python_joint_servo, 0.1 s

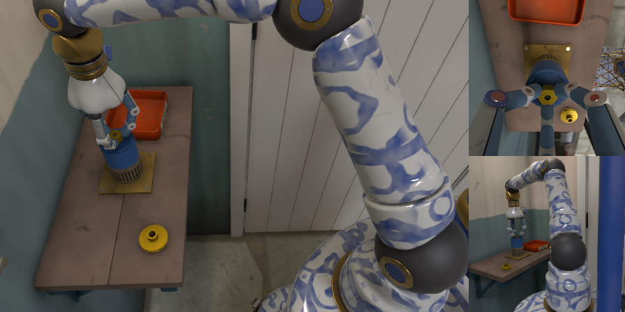R joints 71 37 39 75 -24 76 -165, 417 -390 123, -1 0 -100, -68 73 1, 17, tips 0 -16 146, 15 10 146, -14 9 146. Torso joints 495. Base. Camera 363 114 632, -21 -59 -78, -94 33 1
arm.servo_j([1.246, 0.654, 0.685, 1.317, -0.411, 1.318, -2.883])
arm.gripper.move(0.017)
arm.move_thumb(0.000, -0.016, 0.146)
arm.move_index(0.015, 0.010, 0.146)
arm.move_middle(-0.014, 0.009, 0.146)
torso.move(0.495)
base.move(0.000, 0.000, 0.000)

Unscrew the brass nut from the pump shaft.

arm.servo_j([1.244, 0.654, 0.682, 1.317, -0.409, 1.317, -2.876])
arm.move_thumb(0.000, -0.017, 0.146)
arm.move_middle(-0.015, 0.009, 0.146)
